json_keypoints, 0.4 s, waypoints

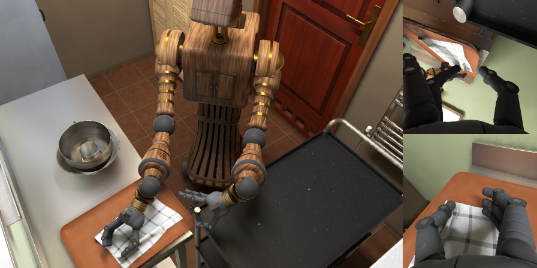R 929 -216 48, 86 -32 -41, -31 -95 8, 52, tips 0 -38 145, 23 32 146, 0 32 147, -23 32 147. L 780 37 69, 28 -69 -67, 68 63 -37, 35, tips 0 27 145, 23 -100 132, 0 -26 146, -23 -100 132. Camera 1288 154 1180, -62 -12 -77, -19 98 0
{"right": {"points": [825.9, -177.7, 96.6, 939.9, -181.7, 44.9, 917.6, -249.5, 50.6], "thumb": [0.0, -37.7, 144.8], "index": [23.0, 31.5, 146.3], "middle": [0.0, 31.6, 146.6], "ring": [-23.0, 31.7, 146.6]}, "left": {"points": [746.6, 120.5, 149.3, 798.2, 54.7, 59.0, 761.0, 20.2, 79.4], "thumb": [0.0, 26.8, 145.0], "index": [23.0, -99.5, 131.9], "middle": [0.0, -25.6, 146.3], "ring": [-23.0, -99.5, 131.9]}}

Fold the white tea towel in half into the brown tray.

{"right": {"points": [823.5, -180.9, 94.0, 938.2, -182.1, 43.6, 916.7, -250.8, 48.1], "thumb": [0.0, -34.8, 144.6], "index": [23.0, 34.2, 146.2], "middle": [0.0, 34.2, 146.5], "ring": [-23.0, 34.3, 146.5]}, "left": {"points": [746.7, 120.8, 149.0, 798.3, 54.5, 59.0, 760.4, 20.3, 79.2], "thumb": [0.0, 26.7, 145.0], "index": [23.0, -103.2, 128.4], "middle": [0.0, -25.7, 146.4], "ring": [-23.0, -103.1, 128.4]}}
